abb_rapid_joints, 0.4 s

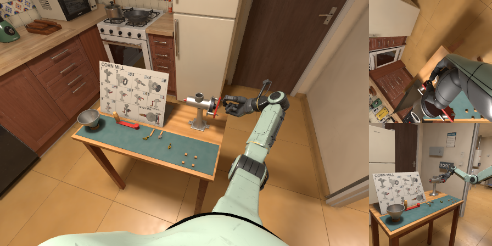R joints 2 46 59 55 -97 79, 756 216 163, -19 98 -3, 34 4 -94, 4, tips 22 39 129, 25 71 131, 8 53 76, -13 51 68. Torso joints 585. Base. Head 31 49. Camera 97 41 739, 56 34 -75, 52 -85 0
MoveAbsJ [1.6,46.4,59.1,54.6,-97.2,79.1], vmax, fine, tool0;
g_MoveTo 4.1;
Set_thumb [22.3,38.9,128.7];
Set_index [24.7,70.6,130.7];
Set_middle [8.4,53.5,76.4];
Set_ring [-13.3,51.4,67.9];
Set_torso [585.3];
Set_base [0.0,0.0,0.0];
Set_head [31.5,48.8];

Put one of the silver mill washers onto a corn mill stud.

MoveAbsJ [1.0,46.1,59.6,54.6,-96.9,79.6], vmax, fine, tool0;
g_MoveTo 0.0;
Set_thumb [23.4,45.7,125.6];
Set_index [25.7,64.5,127.6];
Set_middle [8.4,53.5,76.3];
Set_ring [-13.3,51.4,67.8];
Set_head [31.3,48.8];
